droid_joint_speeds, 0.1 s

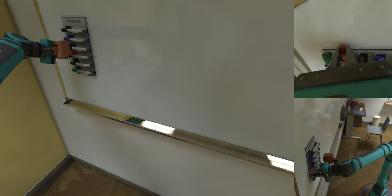R joints -65 -2 89 -58 50 156, 496 595 1222, 87 33 -38, 35 14 93, 18. Camera 221 -278 1432, 63 59 -52, 69 -73 1

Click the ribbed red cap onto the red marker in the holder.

[0.09, -0.08, 0.09, 0.05, -0.08, -0.06, 1.00]
